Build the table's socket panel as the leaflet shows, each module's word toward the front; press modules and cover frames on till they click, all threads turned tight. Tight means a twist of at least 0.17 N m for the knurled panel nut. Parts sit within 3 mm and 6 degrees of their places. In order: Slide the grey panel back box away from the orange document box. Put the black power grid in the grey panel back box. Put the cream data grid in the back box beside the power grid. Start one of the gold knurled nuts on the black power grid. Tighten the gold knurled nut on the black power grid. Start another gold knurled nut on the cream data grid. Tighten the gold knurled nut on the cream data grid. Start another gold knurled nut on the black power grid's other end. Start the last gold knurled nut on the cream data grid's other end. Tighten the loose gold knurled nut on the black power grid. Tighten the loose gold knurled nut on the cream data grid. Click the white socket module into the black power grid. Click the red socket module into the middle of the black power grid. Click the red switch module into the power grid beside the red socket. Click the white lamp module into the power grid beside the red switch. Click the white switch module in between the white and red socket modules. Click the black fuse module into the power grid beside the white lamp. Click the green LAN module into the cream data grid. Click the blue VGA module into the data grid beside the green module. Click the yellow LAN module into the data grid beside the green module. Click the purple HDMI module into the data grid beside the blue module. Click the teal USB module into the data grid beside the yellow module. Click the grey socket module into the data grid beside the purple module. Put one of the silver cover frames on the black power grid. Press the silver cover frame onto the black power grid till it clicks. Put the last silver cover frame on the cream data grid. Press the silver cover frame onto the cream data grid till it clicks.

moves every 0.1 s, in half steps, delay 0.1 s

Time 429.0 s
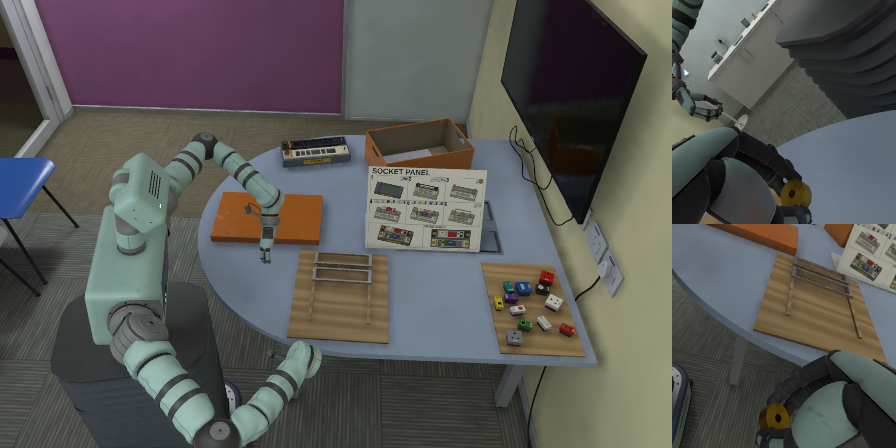C543 R472828451462592493537522590016t513524604i520552605m505553605e441769376 L447824556500600500501500600016t512477604i520448606m505449605e394758620

R439484413525436474500
R440484421521436472500
R445486432515440471500
R452486441511450473500
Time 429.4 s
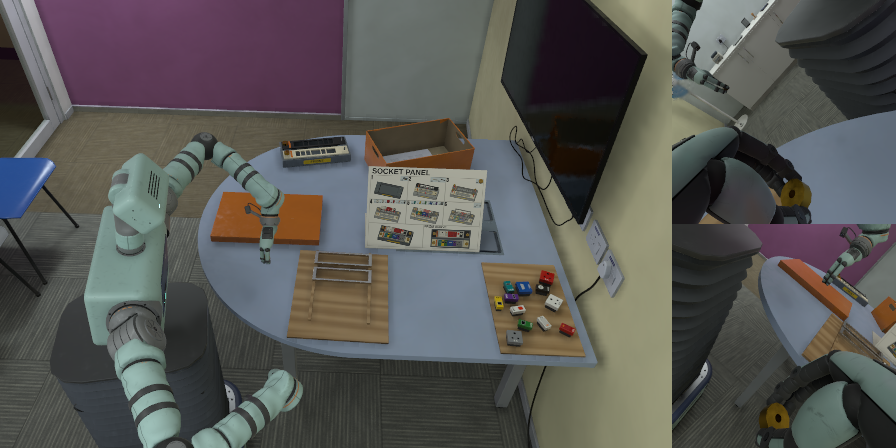C543 R460826433486599497492502600016t513524604i520552605m505553605e424762363 L447823555500600500501500600016t511477604i520448606m505449605e394758620

R464488456508462481500
R475492471503474488500
R486496484501486494500
hold
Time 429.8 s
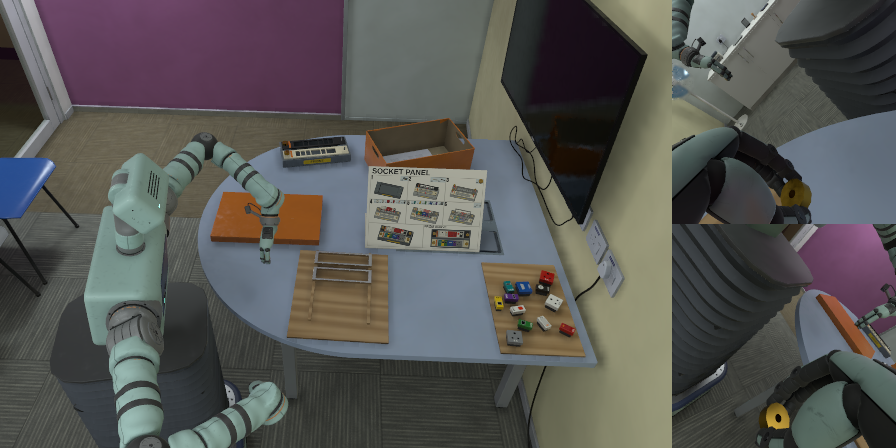C543 R453824425500600500468500595016t513524604i520552605m505553605e414752359 L447824555500600500501500600016t511477604i520448606m505449605e394758620

hold
R498496500
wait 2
L498498502
R498498502
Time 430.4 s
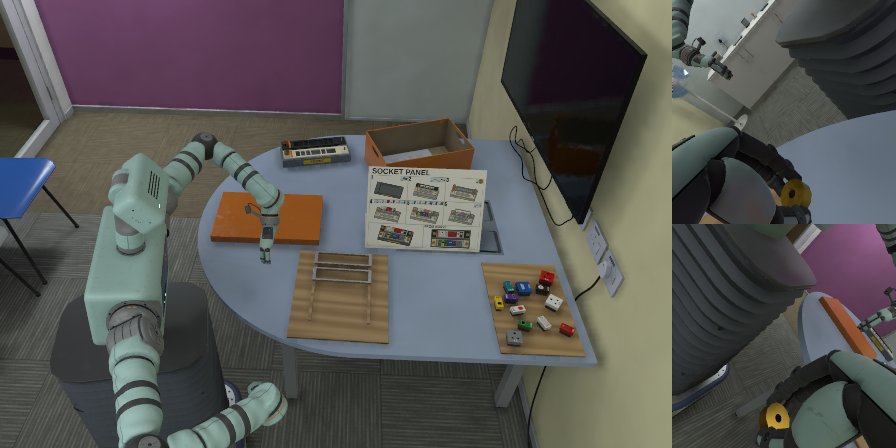C543 R453824425500600500467500594016t513524604i520552605m505553605e414752359 L447824556500600500501500600016t511477604i520448606m505449605e394758620

hold
hold
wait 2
Lt503481494i498513495 B498504498
B495509496
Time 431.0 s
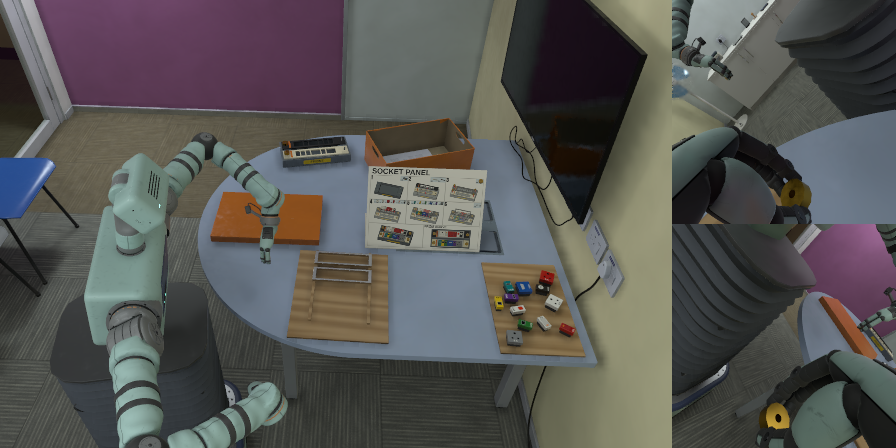C543 R453824425500600500467500594016t513524604i520552605m505553605e413752360 L447824556500600500501500600016t511477604i520448606m505449605e394758620

B492513495
B490517494
B488522492
B485527489
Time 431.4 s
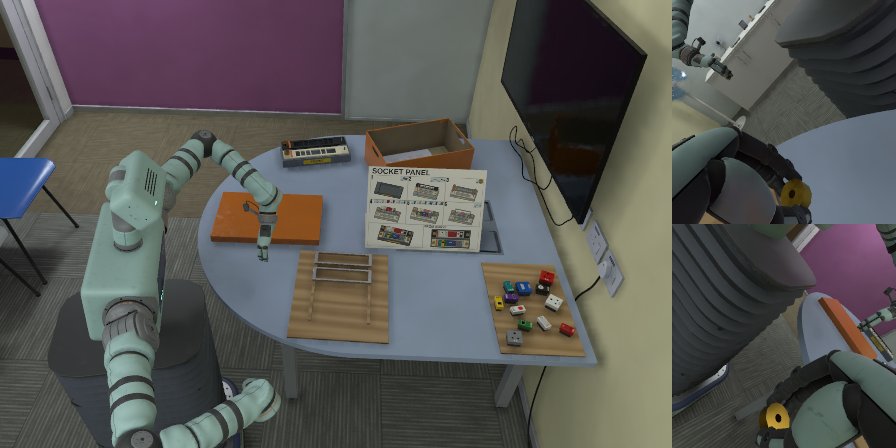C543 R447824429500600500469500595016t513524604i520552605m505553605e405752365 L443824560500600500503500600016t512477604i520448606m505450605e391758626

B483531488
B481534487
B479538485
B477542483
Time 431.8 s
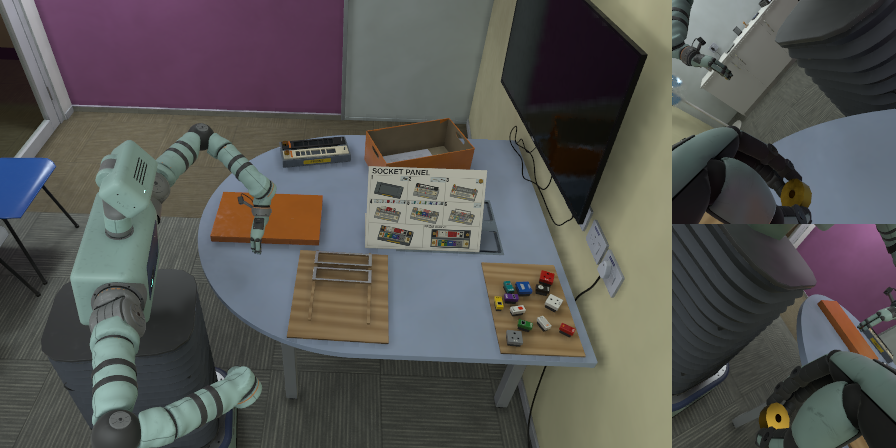C543 R437824437500600500472500596016t513524604i520552605m505553605e394752374 L438824568500600500506500600016t512477604i520448606m505450605e388758635

B475545482
B473548481
B471552480
B470555479
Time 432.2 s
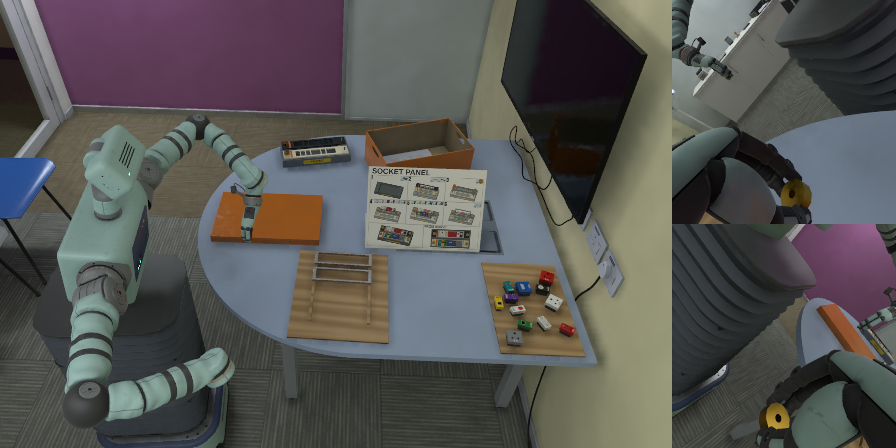C543 R421824451500600500477500597016t513524604i520552605m505553605e374752390 L428824581500600500512500599016t512477604i520448606m505450605e382758651

B469557478
L498498504 B468558477
R498496502 Lt504481494 B467560477
B466562476
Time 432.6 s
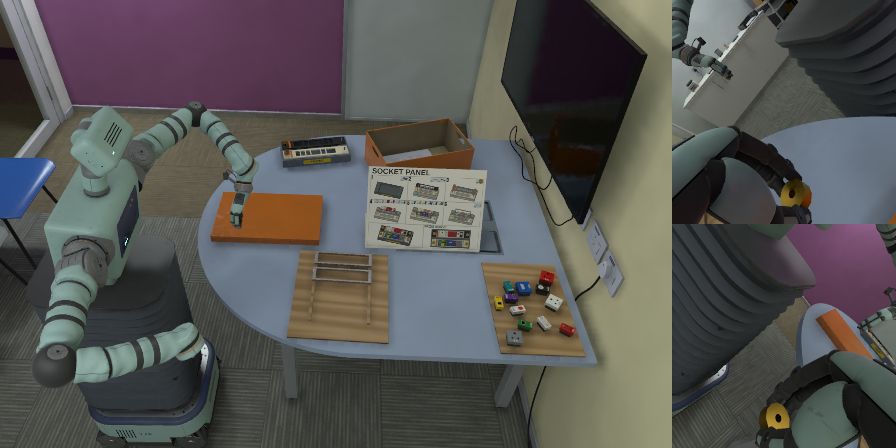C543 R398824472500600500484500599016t513524604i520552605m505553605e345752418 L416824602500600500520500598016t512477604i520448606m505450605e374758678

B466563475
B465564475
B465565475
B465565475
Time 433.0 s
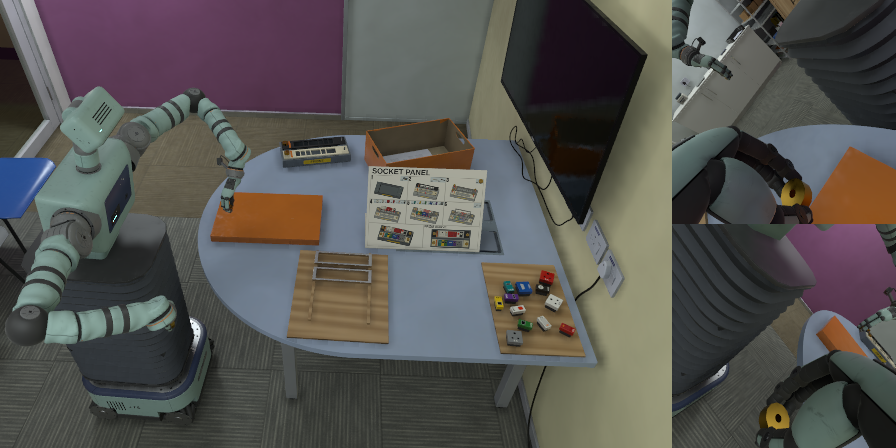C543 R380824492500600500491500600016t513524604i520552605m505553605e326752438 L407824620500600500526500597016t513477604i520448606m505450605e371758695

B465564475
B465564475
B465563476
B466562476
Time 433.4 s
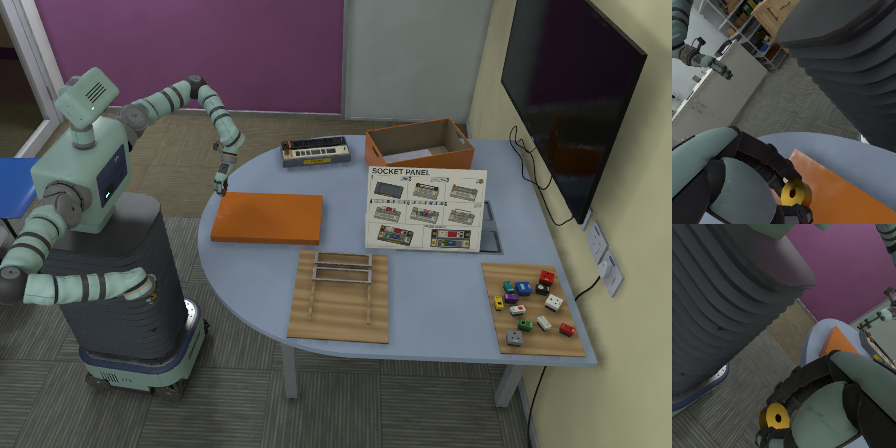C543 R361824517500600500499500600016t513524604i520552605m505553605e303752467 L397824643500600500533500594016t513477604i520448606m505450605e368758720

B467561476
B468559477
B469557478
B470554479
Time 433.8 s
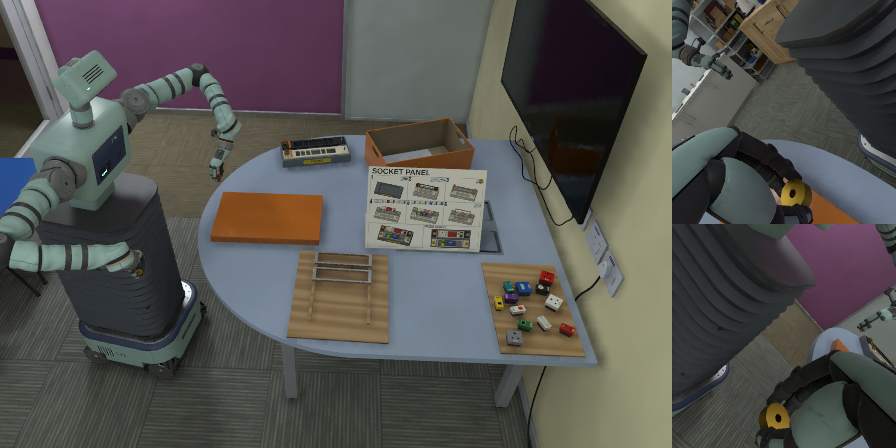C543 R345824541500600500506500600016t513524604i520552605m505553605e283752496 L390824664500600500540500592016t513477604i520448606m505450605e366758744

B471552480
B473549481
B475546482
B477542483
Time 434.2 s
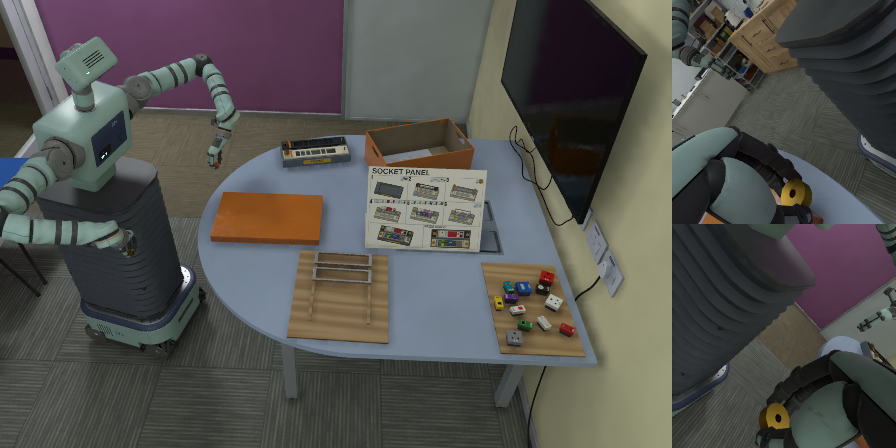C543 R333824563500600500512500599016t513524604i520552605m505553605e268752522 L385824683500600500546500589016t513477604i520448606m505450605e366758764

B479539485
B480535486
B482531488
B485527490
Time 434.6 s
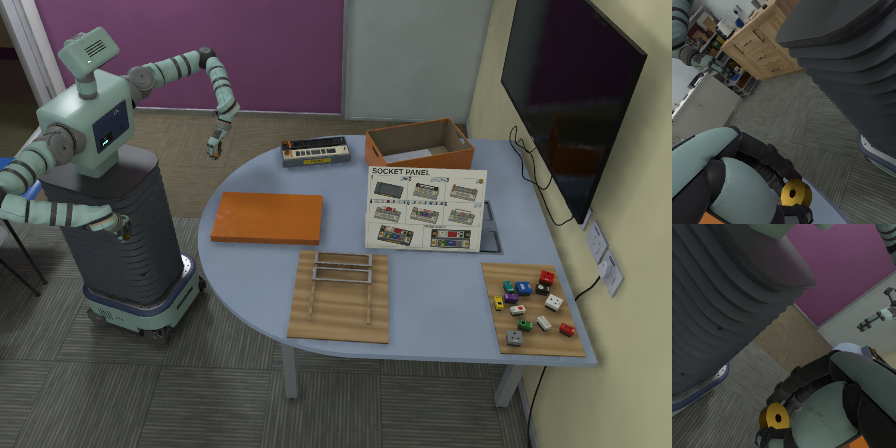C543 R324824581500600500517500599016t513524604i520552605m505553605e258752542 L383824698500600500550500587016t513477604i520448606m505450605e368758779

B487523491
B490518492
B492514494
B495510497
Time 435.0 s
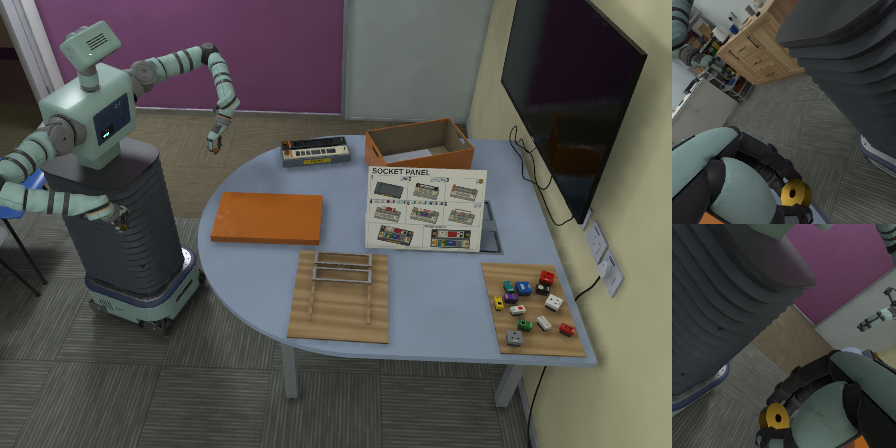C543 R319824591500600500520500598016t513524604i520552605m505553605e252752554 L381824707500600500552500585016t513477604i520448606m505450605e369758788

B497505498
B499502499
B501504498
B503509497
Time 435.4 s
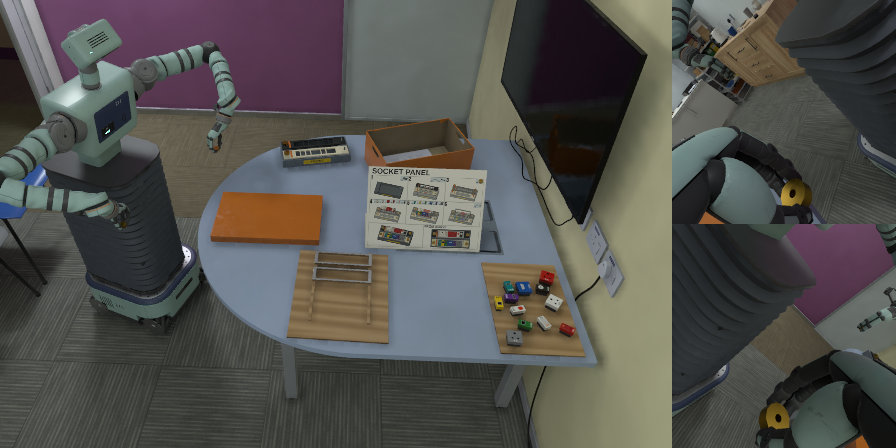C543 R318824594500600500521500598016t513524604i520552605m505553605e251752558 L381824709500600500553500585016t513477604i520448606m505450605e369758791

B503515495
B504520493
B505525491
B506530489
